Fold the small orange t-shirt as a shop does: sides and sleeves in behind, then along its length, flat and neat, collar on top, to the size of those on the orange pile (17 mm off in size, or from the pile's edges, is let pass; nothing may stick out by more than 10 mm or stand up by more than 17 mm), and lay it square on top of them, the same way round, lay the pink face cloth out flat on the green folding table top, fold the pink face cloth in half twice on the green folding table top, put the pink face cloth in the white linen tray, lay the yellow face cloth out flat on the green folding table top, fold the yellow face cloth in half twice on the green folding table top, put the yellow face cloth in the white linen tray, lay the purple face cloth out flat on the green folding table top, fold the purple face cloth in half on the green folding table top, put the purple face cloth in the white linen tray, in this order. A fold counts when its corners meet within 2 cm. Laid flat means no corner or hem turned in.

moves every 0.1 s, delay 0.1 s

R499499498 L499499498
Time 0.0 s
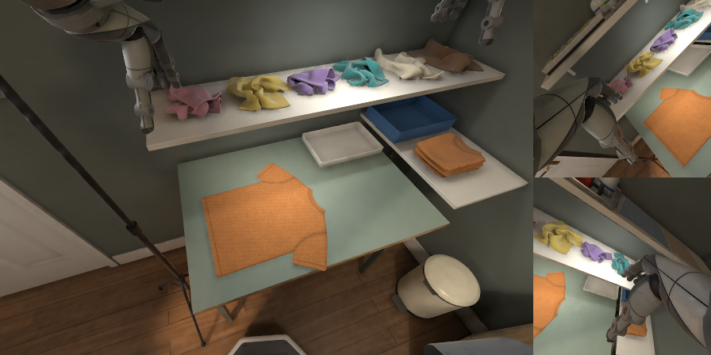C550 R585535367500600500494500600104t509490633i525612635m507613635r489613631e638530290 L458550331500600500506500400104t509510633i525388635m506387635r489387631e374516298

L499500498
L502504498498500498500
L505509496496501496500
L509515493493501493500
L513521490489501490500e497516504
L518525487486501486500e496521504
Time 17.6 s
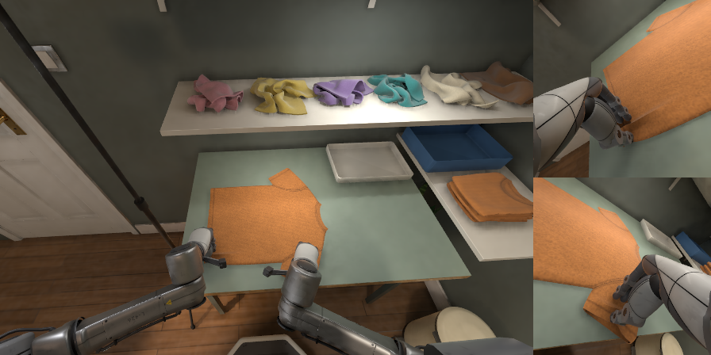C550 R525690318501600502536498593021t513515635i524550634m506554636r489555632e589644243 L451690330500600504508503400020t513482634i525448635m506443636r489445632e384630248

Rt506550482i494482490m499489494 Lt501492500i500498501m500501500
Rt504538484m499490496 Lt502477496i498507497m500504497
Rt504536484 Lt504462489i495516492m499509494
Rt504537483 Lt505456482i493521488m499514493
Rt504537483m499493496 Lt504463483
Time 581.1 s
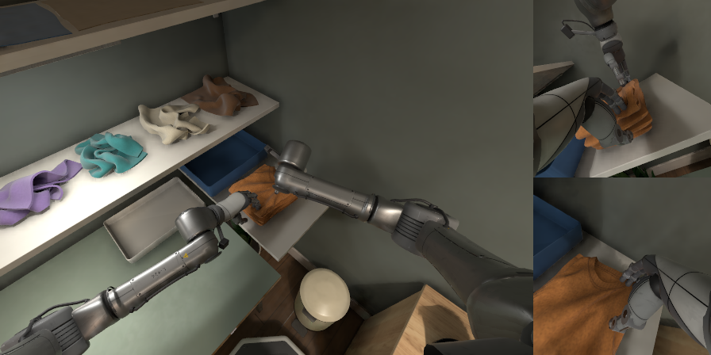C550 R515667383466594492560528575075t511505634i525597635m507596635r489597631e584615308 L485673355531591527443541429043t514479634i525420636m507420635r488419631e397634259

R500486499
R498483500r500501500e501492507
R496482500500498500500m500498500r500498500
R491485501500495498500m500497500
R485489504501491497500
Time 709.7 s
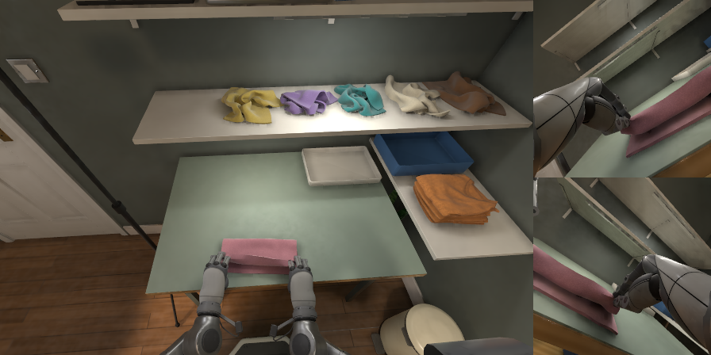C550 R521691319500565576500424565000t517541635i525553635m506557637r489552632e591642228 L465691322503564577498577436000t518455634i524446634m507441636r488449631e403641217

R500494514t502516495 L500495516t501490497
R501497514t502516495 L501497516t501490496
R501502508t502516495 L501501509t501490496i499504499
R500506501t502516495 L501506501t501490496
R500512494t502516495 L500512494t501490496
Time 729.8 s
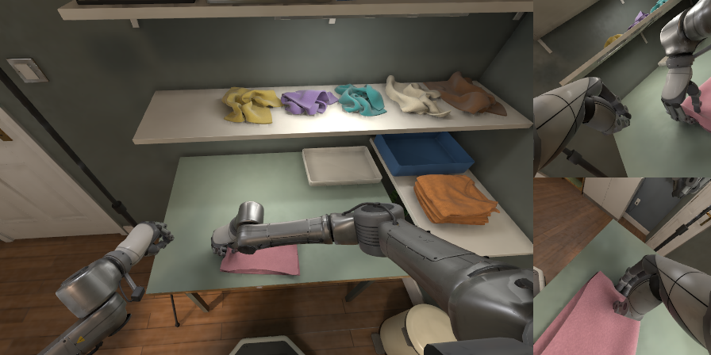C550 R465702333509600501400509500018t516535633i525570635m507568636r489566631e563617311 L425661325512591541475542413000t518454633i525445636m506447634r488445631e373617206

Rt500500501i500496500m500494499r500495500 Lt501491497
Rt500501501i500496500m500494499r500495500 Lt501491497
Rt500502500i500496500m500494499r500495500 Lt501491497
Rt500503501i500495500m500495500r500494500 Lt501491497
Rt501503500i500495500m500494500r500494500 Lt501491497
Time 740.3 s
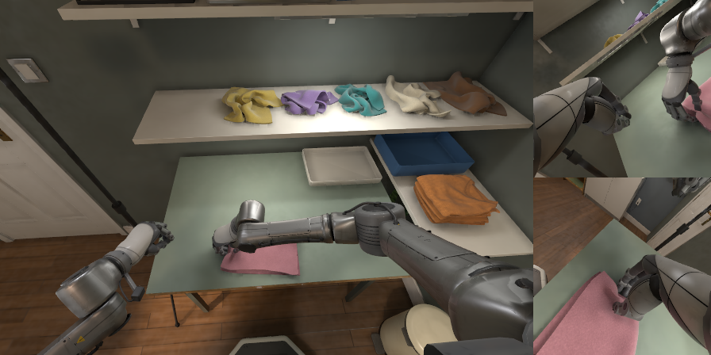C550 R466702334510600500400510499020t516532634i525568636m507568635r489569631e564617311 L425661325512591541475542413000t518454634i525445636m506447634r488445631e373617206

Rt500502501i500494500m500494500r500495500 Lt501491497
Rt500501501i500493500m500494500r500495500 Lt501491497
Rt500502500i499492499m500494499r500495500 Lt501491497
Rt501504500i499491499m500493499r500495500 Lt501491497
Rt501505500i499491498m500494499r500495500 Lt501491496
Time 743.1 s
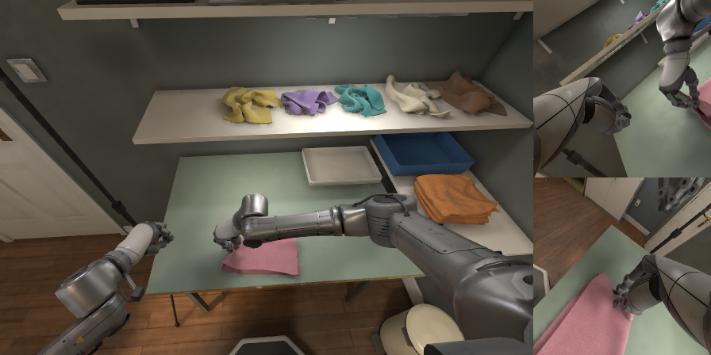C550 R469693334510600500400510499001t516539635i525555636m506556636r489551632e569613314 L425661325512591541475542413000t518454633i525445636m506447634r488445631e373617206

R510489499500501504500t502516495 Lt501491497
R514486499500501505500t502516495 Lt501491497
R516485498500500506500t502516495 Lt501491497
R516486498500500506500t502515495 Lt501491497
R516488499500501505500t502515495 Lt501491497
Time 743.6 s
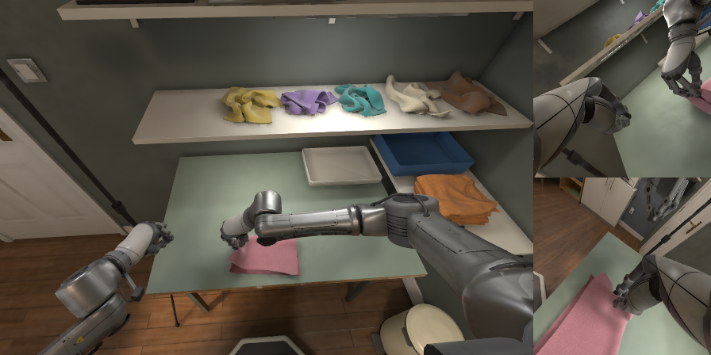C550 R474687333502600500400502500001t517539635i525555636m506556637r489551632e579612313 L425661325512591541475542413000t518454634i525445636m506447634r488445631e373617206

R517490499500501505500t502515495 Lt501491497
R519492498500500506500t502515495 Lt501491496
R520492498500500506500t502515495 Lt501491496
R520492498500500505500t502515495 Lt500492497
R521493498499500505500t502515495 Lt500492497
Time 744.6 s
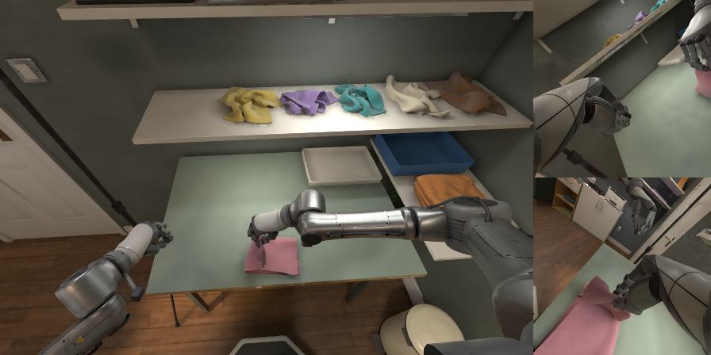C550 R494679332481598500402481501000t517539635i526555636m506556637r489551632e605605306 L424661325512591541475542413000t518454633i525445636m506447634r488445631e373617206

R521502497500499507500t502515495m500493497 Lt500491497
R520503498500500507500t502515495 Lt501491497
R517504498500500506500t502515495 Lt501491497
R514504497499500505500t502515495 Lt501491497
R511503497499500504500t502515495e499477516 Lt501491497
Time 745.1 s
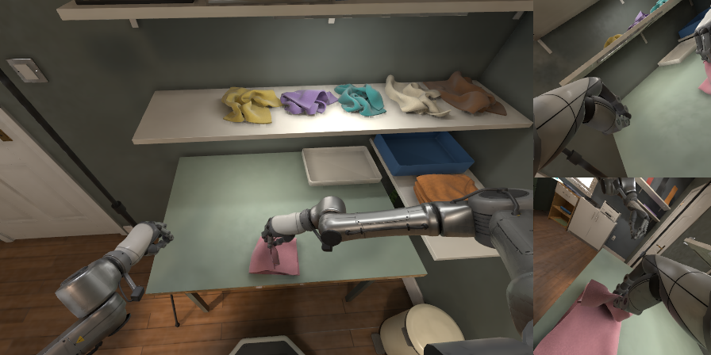C550 R504680331469595500405469500000t517540635i526556636m507556637r489551632e613597305 L424661325512591541475542413000t518454634i525445636m506447634r488445631e372617206

R506502499500500503500t502515495e497484512 Lt501491496
R502500499t502515495e497493506 Lt501491496
Rt502515495e499498502 Lt500492497
Rt502515495 Lt500492497
Rt502515495 Lt500492497
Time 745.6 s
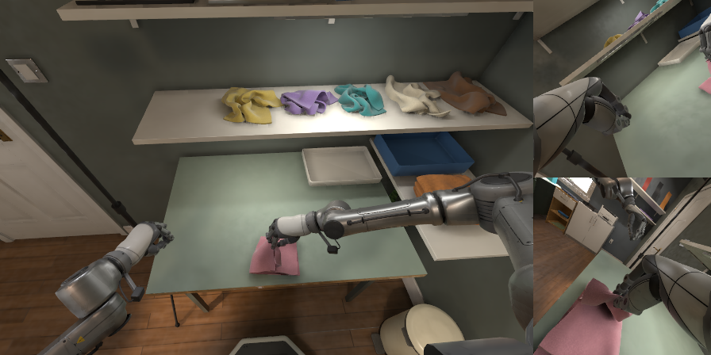C550 R506681331465594500406465501000t517540635i526556636m507556637r489551632e613590310 L424661325512591541475542413000t518454633i525445636m506447634r488445631e373617206

Rt502515495 Lt501491497
Rt502515495 Lt501491497
R503502499t502515495 Lt501491497
R506503498500500503500t502515495 Lt500491497
R509504497500500506500t502515495 Lt500491497
R512506496500500508500t502515495 Lt500491497
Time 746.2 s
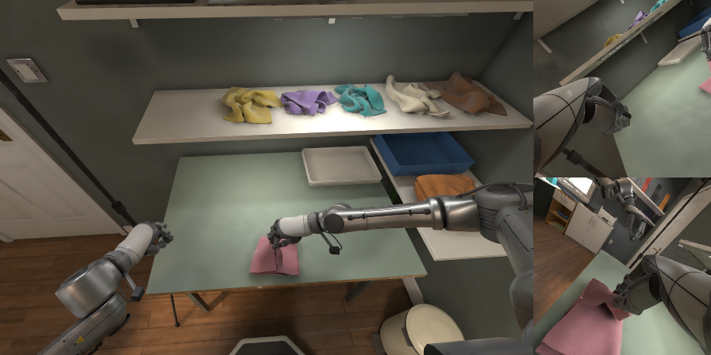C550 R508683331463593500407463501000t517540635i526556636m507556637r489551632e615594306 L424661325512591541475542413000t518454633i525445636m506447634r488445631e373617205

R513508497500500509500t502515495 Lt500491497
R513509497500500509500t502515495 Lt500491497
R512510498500500508500t502515495 Lt501491497
R511510498500500508500t502515495 Lt501491496
R511511499500500508500t502515495 Lt501492496
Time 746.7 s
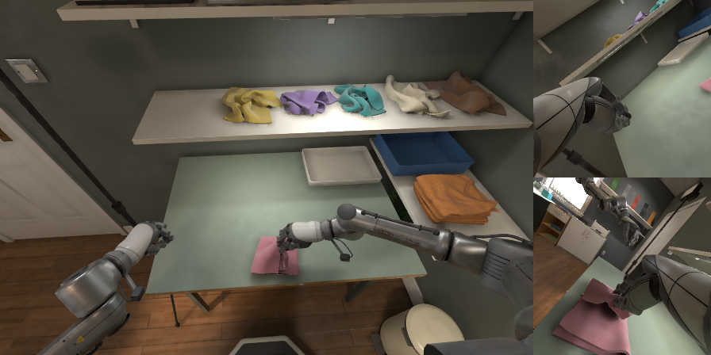C550 R513687330450587500413450501000t517540635i526556636m507557637r489551632e618612286 L424661326512591541475542413000t518454634i525445636m506447634r488445631e372617206

R510511498500500509500t502515495 Lt500492497
R510512498500500509500t502515495 Lt500492497
R509512498500500508500t502514495 Lt500491497
R507510499500500507500t502514495 Lt501491497
R504507499500500505500t502514495i497490496 Lt501491497
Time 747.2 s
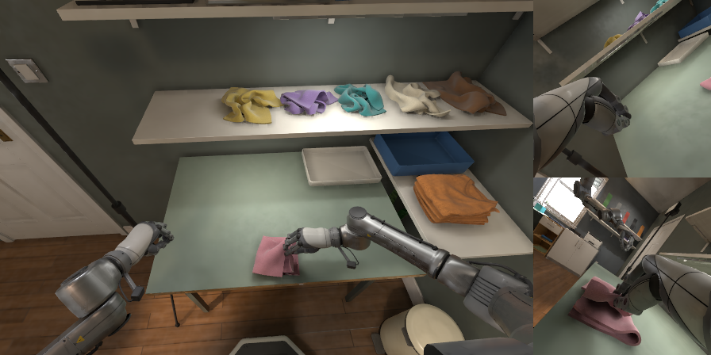C550 R519693330436576500424436501000t517540635i526556636m507557637r489551632e613623275 L424661326512591541475542413000t518454633i525445636m506447634r488445631e372617206

R502504499t502515496 Lt500491497
Rt502514496 Lt500491497
Rt501514496 Lt500491497
Rt501514496 Lt500491497
Rt501514496 Lt500491497
Rt501513496m499493496r500501500 Lt500491497
Rt500506497i499497498m499500497r500507500 Lt500491497
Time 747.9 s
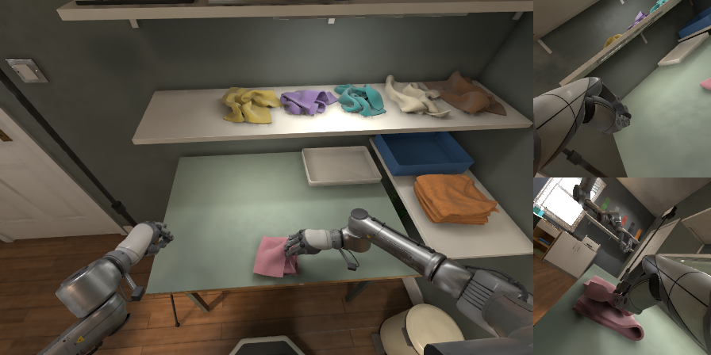C550 R519695330433574500426433501000t517541635i525557637m507557638r489551632e611625274 L424661326512591541475542413000t518454634i525445636m506447634r488445631e372617206

Rt499494499i500510500m499512499r500519502 Lt500492496
Rt498486499i500517500m499514499r500520500 Lt500492496
Rt497485500i499517499m500515499r500513499 Lt500492497
Ri499510499m500508499r500508498 Lt500491497
Rt499497500i500503499 Lt500491497
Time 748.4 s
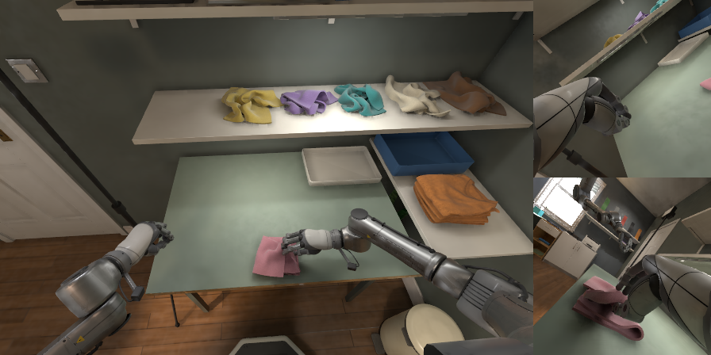C550 R519695330433574500426433501030t515528634i525574636m506573636r489572632e611625274 L424661326512591541475542413000t518454633i525445636m506447634r488445631e372617206

Lt501491497
R501499499i500499500 Lt500491497
R502499499 Lt500491497
R504498499 Lt500491497
R507498499 Lt500491497
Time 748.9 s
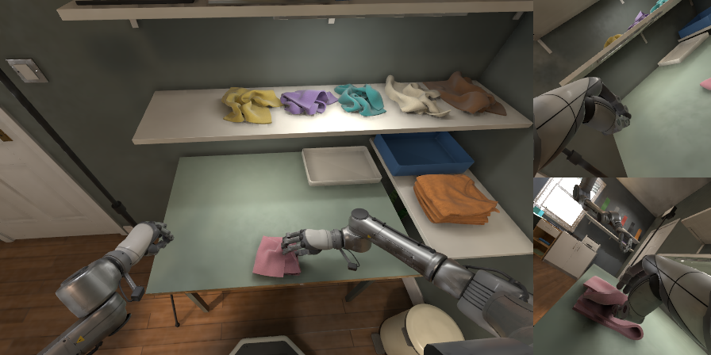C550 R520694330433575500425433501033t515526634i525575635m506575635r489576631e611625273 L424661326512591541475542413000t518454633i525445636m506447634r488445631e373617206

R510499499 Lt500491497
R513500499 Lt500491497
R515499499 Lt500491497
R517499499e506495499 Lt500492497
R518498499e507495500 Lt500492496
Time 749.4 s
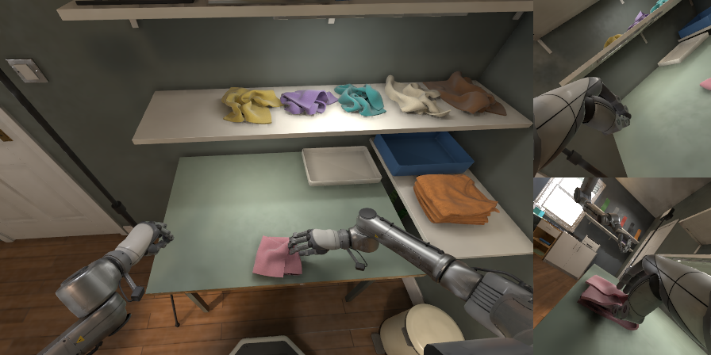C550 R525694330433574500426433501032t515526634i525575635m506575635r489576631e613624272 L424661326512591541475542413000t518454634i525445636m506447634r488445631e372617206

R518497499e507495499 Lt501491496
R518495499e508494498 Lt500491497
R516490499e511492497 Lt500491497
R513485499e512491497 Lt500491497
R511480499e514489497 Lt500491497
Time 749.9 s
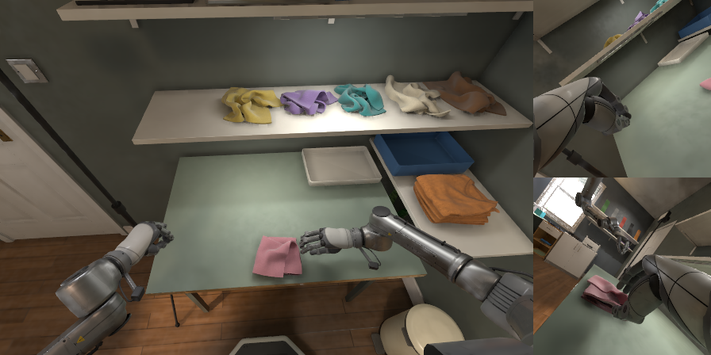C550 R536691330433575500425433501032t515526634i525575635m506575635r489576631e618620271 L424661326512591541475542413000t518454633i525445636m506447634r488445631e372617206

R507479499e512489498 Lt500491497
R503488499e507494500 Lt500491497
R501496499e501499501 Lt500492497
Re499501501 Lt500492497
Lt500491497
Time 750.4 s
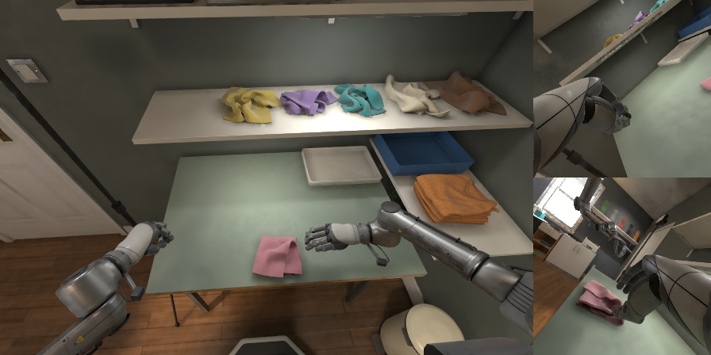C550 R538684330433575500425433501032t515526634i525575635m506575635r489576631e623616269 L424661326512591541475542413000t518454633i525445636m506447634r488445631e372617206

Lt500491497
Lt500491497
Lt500492497
R499499500 Lt500492497
Lt500491496
Lt501491497
Lt500492497
Lt500492497
R498500499501501500500 Lt500491497
R494500500501502500500 Lt500491497
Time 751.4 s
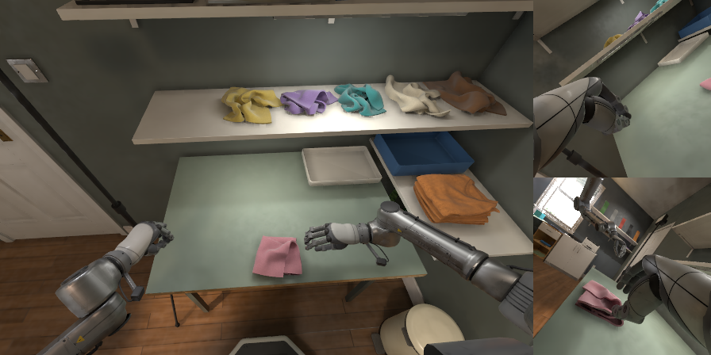C550 R538684330433574500426433501032t515526634i525575635m506575635r489576631e623616270 L424661326512591541475542413000t518454633i525445636m506447634r488445631e372617206

R489500501500503500500 Lt500491497
R486501502500504500500 Lt500492497
R485502502500504500500 Lt500492497
R484502502500504500500 Lt500491497
R484503501501503501500 Lt501491497
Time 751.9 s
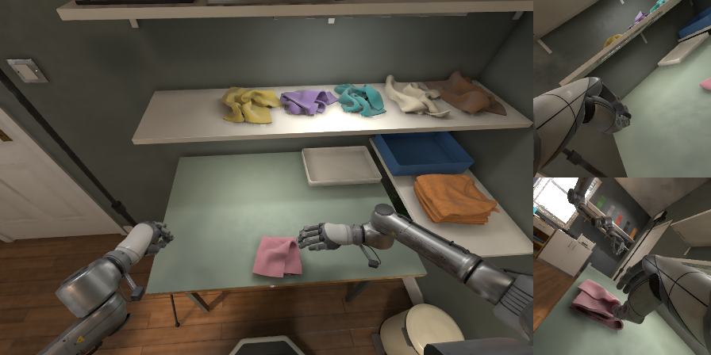C550 R533685331433574504426433504032t515526634i525575635m506575635r489576631e621618269 L424661326512591541475542413000t518454634i525445636m506447634r488445631e372617206

R485503501501503500500e493505502 Lt500491497
R485503500e494503504 Lt500492496
R485503499500501500500e493505504 Lt500492496
R484505498e491506503 Lt500492497
R484506498e490507503 Lt500491497
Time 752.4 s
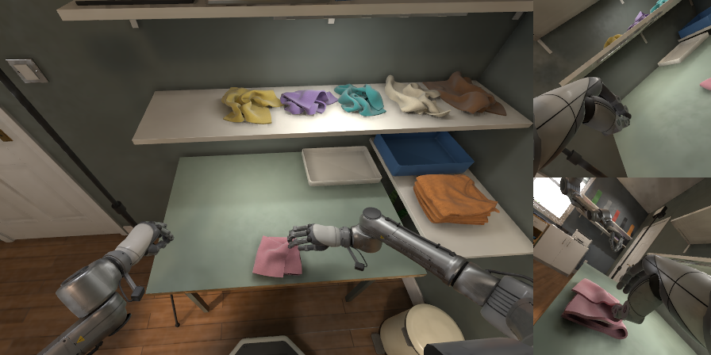C550 R523688332433574507426433508032t515526634i525575635m506575635r489576631e617622270 L424661326512591541475542413000t518454633i525445636m506447634r488445631e372617206

R484507498e489507503 Lt500491497
R485508498e489507504 Lt500491497
R485507498 Lt500492497
R487505498 Lt500492497
R488502496 Lt500491497
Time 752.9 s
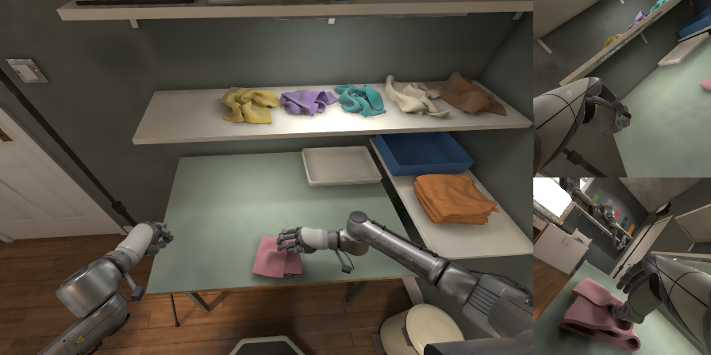C550 R516692332433574507426433508032t515526634i525575635m506575635r489576631e612625271 L424661326512591541475542413000t518454633i525445636m506447634r488445631e372617206

R491501493 Lt500491497
R493500488 Lt500491497
R494500483 Lt500492497
R495499481 Lt500492497
R495499483e504500493 Lt500492497
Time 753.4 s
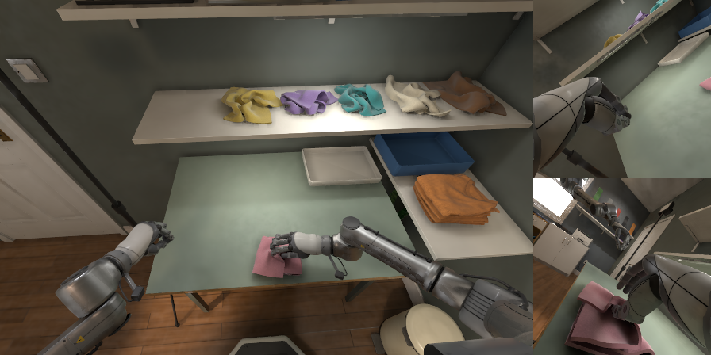C550 R510693327433574507426433508032t515526634i525575635m506575635r489576631e611627269 L424661326512591541475542413000t518454633i525445636m506447634r488445631e373617206

R496499484e503499494 Lt500491497
R496499486e503500494 Lt500491497
R497499489e502501495 Lt500492497
R498500492e501501496 Lt500492497
R499500494e500500498 Lt500492497
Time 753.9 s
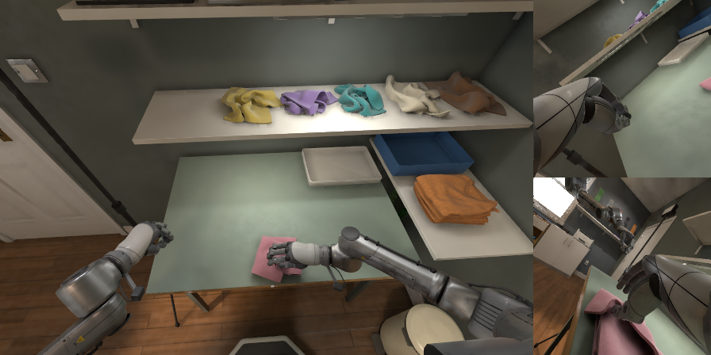C550 R507693319434574507426433508032t515526634i525575635m506575635r489576631e613627265 L424661326512591541475542413000t518454633i525445636m506447634r488445631e372617206

Re500500499 Lt500491497
Lt500491497
Lt500492497
Rt500499500 Lt500492497
R500500499t500503500i500497500m500496500r500497500 Lt500492497
R499501499t501504500i500496500m500495500r500496500 Lt500492497
R498502500i500495500m500495500r500496500 Lt500492497
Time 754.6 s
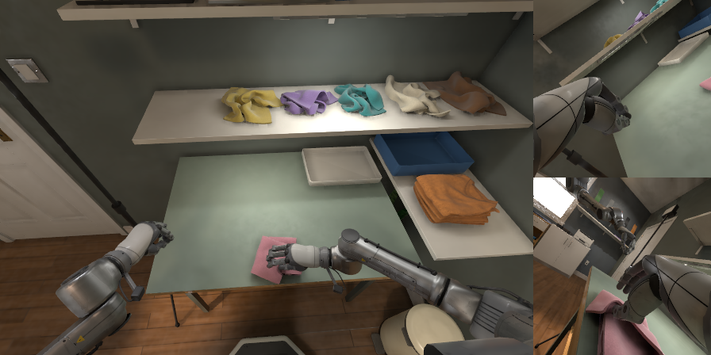C550 R507693318433574507426433508031t515527634i525574635m506574635r489575631e613627265 L424661326512591541475542413000t518454634i525445636m506447634r488445631e372617206

R498502500t500503500i500495500m500495500r500496500 Lt500491497
R499501500t500503500i500495500m500495500r500496500 Lt500491497
R499501500i500495500m500495500r500496500 Lt500492497
R498502500t500503500i500495500m500495500r500496500 Lt500492497
R498502500t500503500i500495500m500495500r500496500 Lt500492497
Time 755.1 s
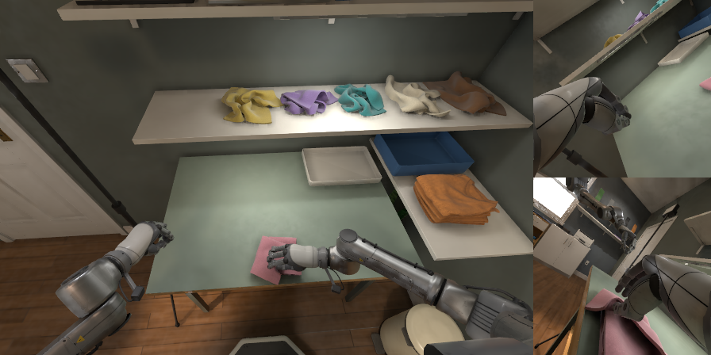C550 R506694318433574507426433508019t515532634i525567635m506567635r489569631e611628265 L424661326512591541475542413000t518453634i525445636m506447634r488445631e373617206

R499501500t501503500i500495500m500495500r500496500 Lt500492497
Rt501504501i500495500m500495500r500496500 Lt500492497
Ri500495500m500495500r500496500 Lt500492497
Rt501504500i500494500m500495500r500496500 Lt500491497
Rt501506500i500494500m500494500r500496500 Lt500491497
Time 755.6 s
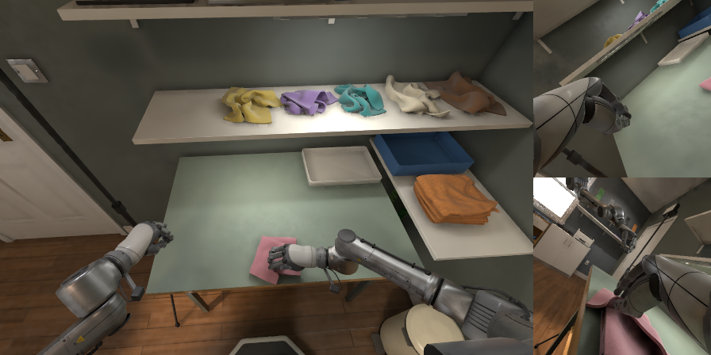C550 R505695318433574507426433508005t516537635i525558636m506558636r489562631e610629265 L424661326512591541475542413000t518454634i525445636m506447634r488445631e373617206

Rt501507500i500494499m500494500r500496500 Lt500492497
Rt501508499r500496500 Lt500492497
Rt501508498i499495498m500496498r500494500 Lt500492497
Rt502513496i498492497m500495497r500495500 Lt500492497
Rt502518494i497490496m499494496r500496500 Lt500492497
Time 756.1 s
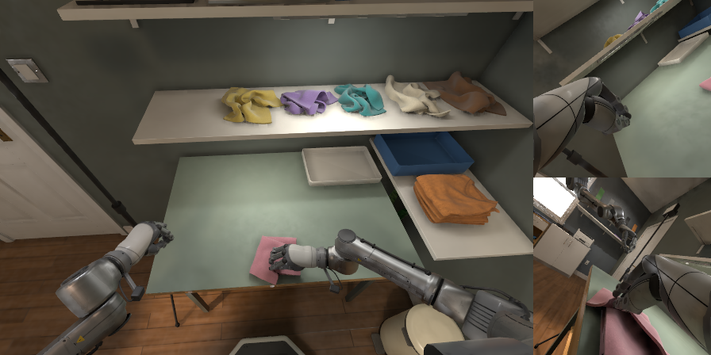C550 R505695318433574507426433508001t516537636i526555636m507554637r489556631e610629265 L424661326512591541475542413000t518454634i525445636m506447634r488445631e373617206

Rt502518494 Lt500492497
R502498500t502518495 Lt500492497
R505495501t502517495 Lt500491497
R508492504500499500500t502517494 Lt500491497
R511490506t502517494m500493497 Lt500492497
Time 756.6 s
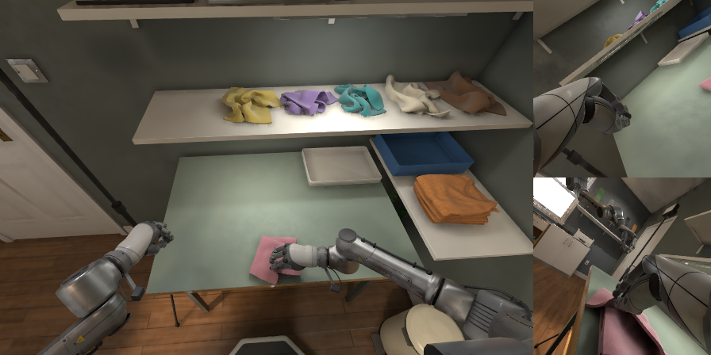C550 R506695319433574507426433508000t516538636i526554636m506554637r489551631e611628265 L424661326512591541475542413000t518454634i525445636m506447634r488445631e373617206

R513491506500498500500t502517494 Lt500492497
R513494506t502517495 Lt500492497
R514497507500498500500t502518495e504495507 Lt500492497
R514498507500497501500t502518495e503495508 Lt500492497
R515499507500497501500t502518495e501496506 Lt500492497
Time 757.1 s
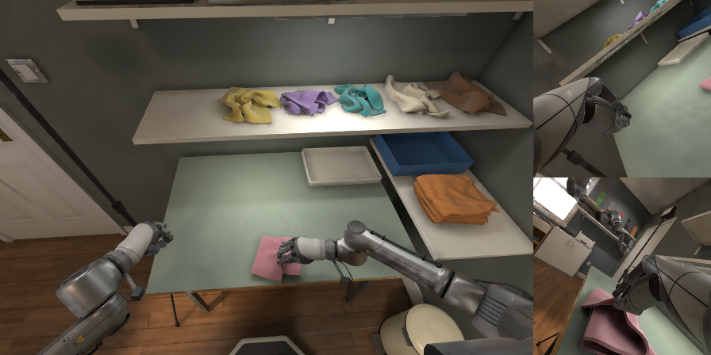C550 R512691322433574505426433506000t516538636i526554636m507554637r489551631e615625267 L424661326512591541475542413000t518454634i525445636m506447634r488445631e372617206

R515499506500498500500t502517495 Lt500492497
R515499506500498500500t502517494 Lt500492497
R515500506500497500500t502517494 Lt500492497
R515501506t502517494 Lt500491497
R513502506500499500500t502518495 Lt500491497
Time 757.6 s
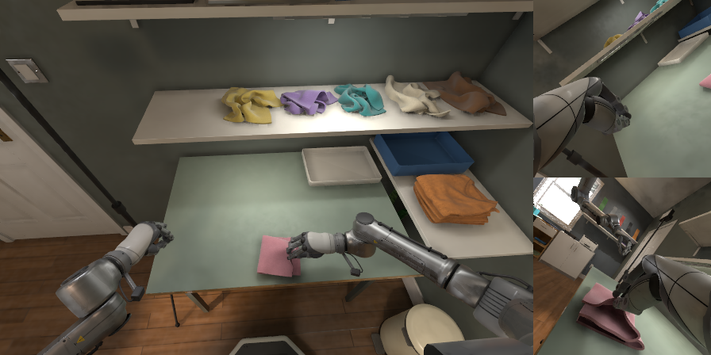C550 R521691326433574502426433502000t516538636i526554636m507554637r489551631e615623270 L424661326512591541475542413000t518454634i525445636m506447634r488445631e372617206

R510503503500499500500t502518495 Lt500492497
R507503502t502518495 Lt500492497
R504501501500499499500t502517495 Lt500492497
R502500500t502517495 Lt500492497
Rt502517495 Lt500492497
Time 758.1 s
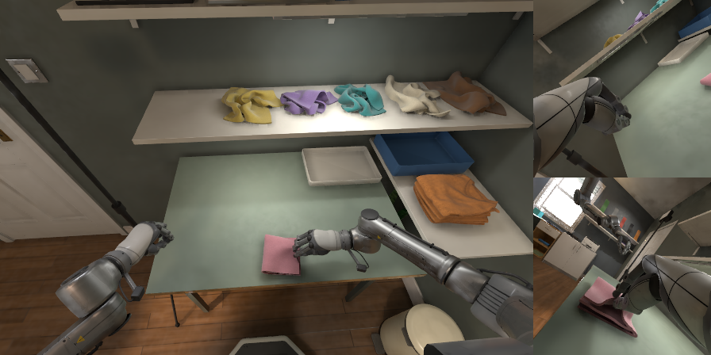C550 R526692328433574501426433501000t516538636i526554636m507554637r489551631e615623271 L424661326512591541475542413000t518454634i525445636m506447634r488445631e372617206

Rt502517495 Lt500492497
Rt502517495 Lt500492497
R500501501t502517495 Lt500492497
R500503503t502517495 Lt500492497
R501504504t502517495 Lt500491497
R501505505t502517495 Lt500491497
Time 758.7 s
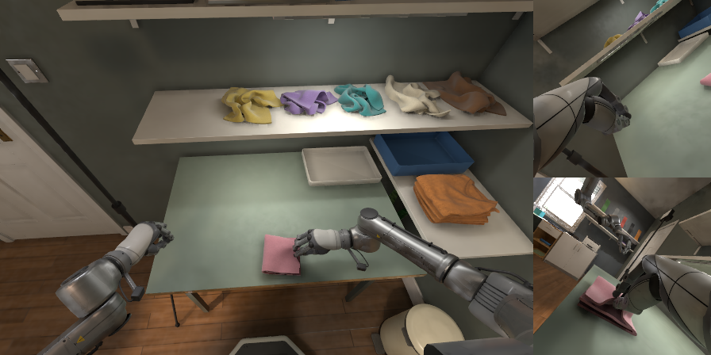C550 R526693329433574500426433500000t516538636i526554636m507554637r489551631e614623272 L424661326512591541475542413000t518454633i525445636m506447634r488445631e372617206

R500503504t502517495 Lt500492497
R500501501t502517495 Lt500492497
Rt502517495 Lt500492497
Rt502517495 Lt500492497
Rt502517495 Lt500492497
Rt502517495 Lt500492497
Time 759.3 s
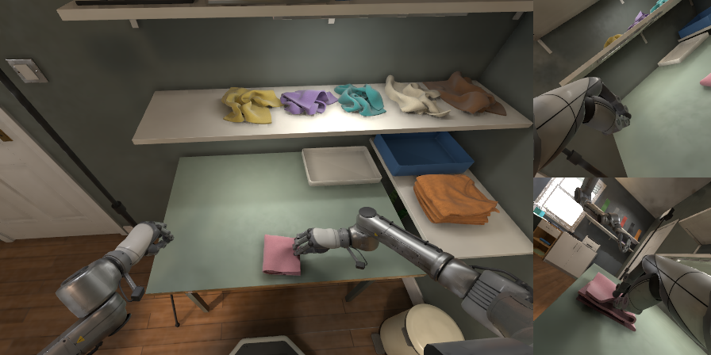C550 R526695331433574500426433500000t516538636i526554636m507554637r489551631e612624273 L424661326512591541475542413000t518454634i525445636m506447634r488445631e372617206

Rt502517495 Lt500492497
Rt502515495i498493497m500496497r500502500 Lt500492497
R501498499t501506497i499503500m500505498r500509501 Lt500492497
R502496499t499497498i500515501m500512498r500513500 Lt500492497
R503496500t499493499i500516501m499514500r500516501 Lt500492497
R505497500t499491500i499512499m499511500r500509499 Lt500491497
R508497499t499495500i499504499m500505500r500506500e504496501 Lt500491497
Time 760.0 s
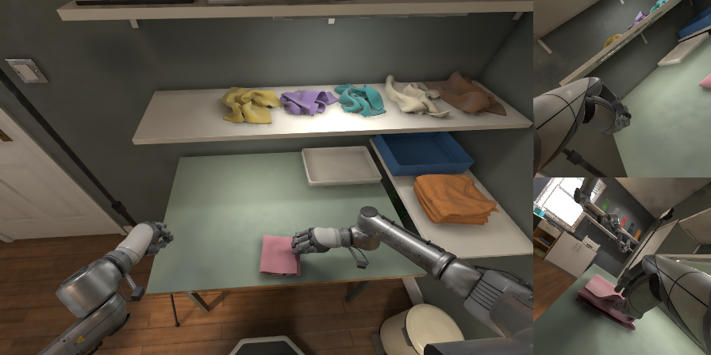C550 R527694331433574500426433500017t516534634i526568636m507567636r489567632e613624273 L424661326512591541475542413000t518454633i525445636m506447634r488445631e372617206

R511498498t500499500i499500499m500501500e505496500 Lt500492497
R514499499e505497499 Lt500492497
R516499499e505497499 Lt500492497
R518498499e506496498 Lt500492497
R517494499e508494498 Lt500492497
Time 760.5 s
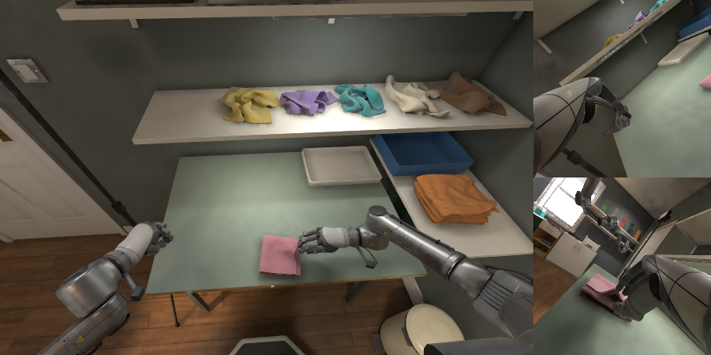C550 R533693331433574500426433500022t515532634i525570635m506570636r489570632e616622272 L424661326512591541475542413000t518454634i525445636m506447634r488445631e372617206

R515489499e510492497 Lt500492497
R513484499e512490497 Lt500492497
R510480499e513488497 Lt500492497
R507484499e510491498 Lt500492497
R502492499e504497500 Lt500492497
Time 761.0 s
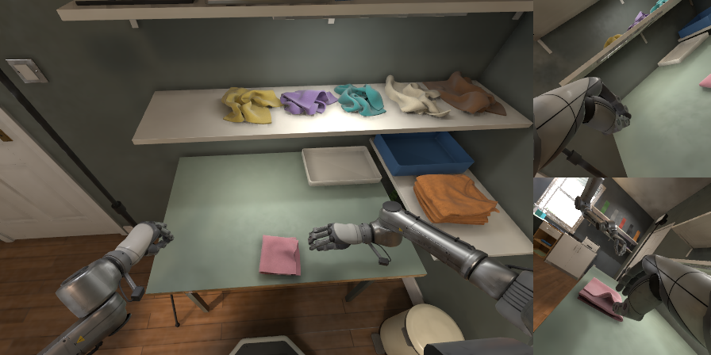C550 R541686331433575500425433500022t515532634i525570635m506570636r489570632e622617270 L424661326512591541475542413000t518454633i525445636m506447634r488445631e372617206

Re500500501 Lt500492497
Lt500492497
Ri500501500m500499500r500499500 Lt500491497
R497499498500500498500t501503500i500497500m500496500r500495500 Lt500491497
R492497497500500495500t501504500i500496500m500495500r500494500 Lt500492497
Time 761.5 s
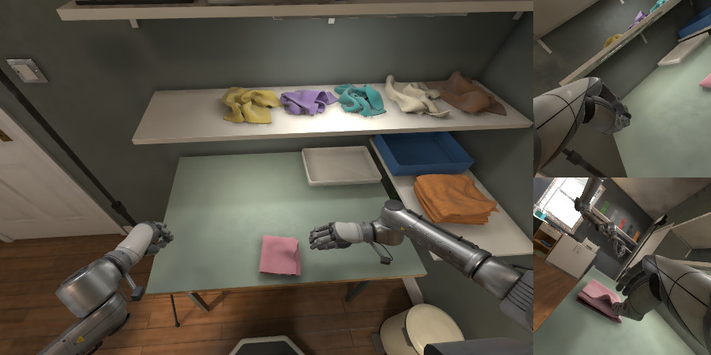C550 R541685331434575500425434500022t515532634i525570635m506569636r489570632e624616270 L424661326512591541475542413000t518453633i525445636m506447634r488445631e372617206

R486494496500501491500t501504500m500495500r500494500 Lt500492497
R481493495500501487500t501504500i500496500m500494499r500494500 Lt500492497
R477494494500501486500i500496500m500494499r500494500e510477519 Lt500492497
R476495494501501486500t501503500i500496500m500495500r500494500e507474527 Lt500492497
R475496493501500486500t501503500i500496500m500496500r500495500 Lt500492497
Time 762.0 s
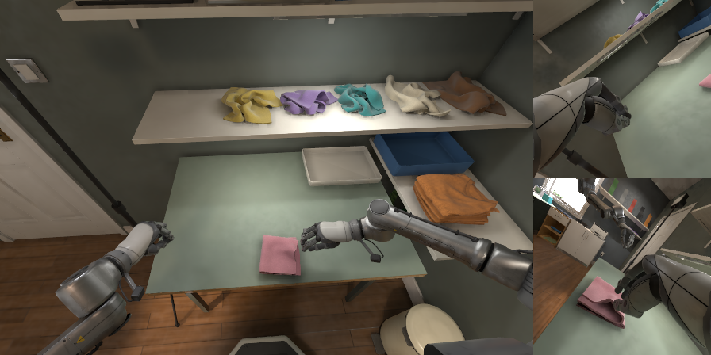C550 R533683329448586500415448502009t516538634i525564635m506561635r489560632e628608275 L424661326512591541475542413000t518454634i525445636m506447634r488445631e372617206

R474496493500500486500t501503500i500496500m500496500 Lt500492497
R476497494500501487500t501503500i500495500 Lt500492497
R479497494500501489500t501503500i500495500m500498500e488479534 Lt500492497
R479497492500500491500t501504500i500496500 Lt500492497
R473499490500500489500 Lt500492497
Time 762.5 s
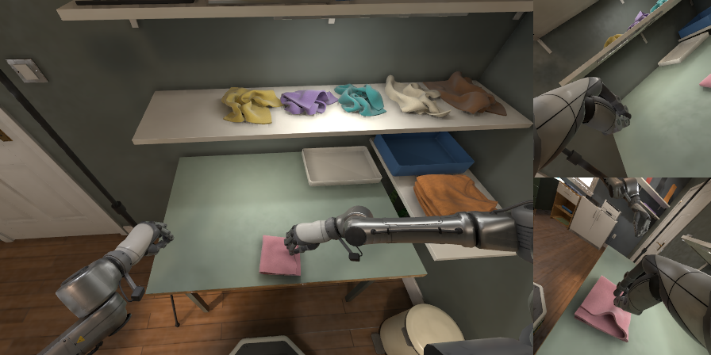C550 R520683326472596500404472502000t517543634i525556636m506555635r489556632e625593295 L424661325512591541475542413000t518454633i525445636m506447634r488445631e373618205

R466502490500501485500t500501500 Lt500492497
R462503491501502483500t500505498i499496498m500498499 Lt500492497
R462505492501502483500t501509497i499493498m500497499 Lt500492497
R468507494501502486500t501511496i499493497 Lt500492497
R476508495500501490500t501510497m500497499 Lt500492497
